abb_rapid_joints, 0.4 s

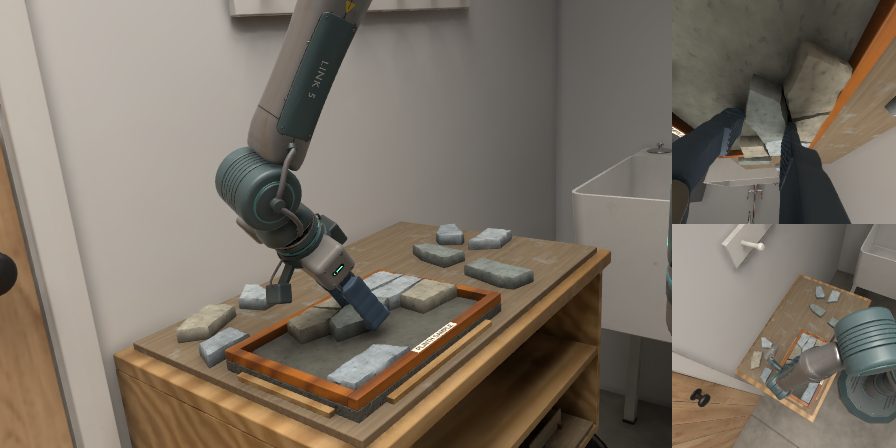R joints -38 70 82 142 -59 -5, 525 225 63, 6 -63 -78, 95 -21 25, 49. Torso joints 377. Base. Camera 2 836 397, 63 -72 -27, -77 -64 -9
MoveAbsJ [-38.5,69.5,81.8,141.7,-58.7,-4.9], vmax, fine, tool0;
g_MoveTo 49.2;
Set_torso [377.2];
Set_base [0.0,0.0,0.0];

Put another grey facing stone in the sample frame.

MoveAbsJ [-38.0,66.7,84.1,141.6,-59.0,-5.5], vmax, fine, tool0;
g_MoveTo 64.2;
Set_base [0.0,0.1,0.0];
